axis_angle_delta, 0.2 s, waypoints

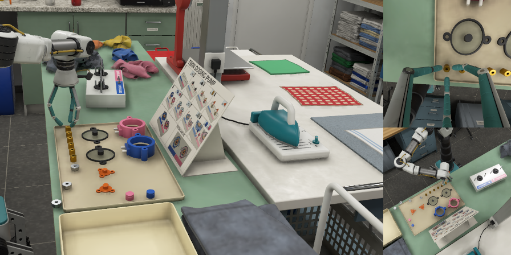R 368 -310 42, 0 0 -100, -55 -84 0, 32, tips 0 -22 199, 19 11 200, -20 11 200. Base. Camera 61 -1924 752, 41 82 -40, 91 -42 7

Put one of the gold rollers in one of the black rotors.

position: 0.1 0.1 -1.0; thumb: 0.0 0.0 0.0; index: 0.0 0.0 0.0; middle: 0.0 0.0 0.0
base: 0.0 0.0 0.0
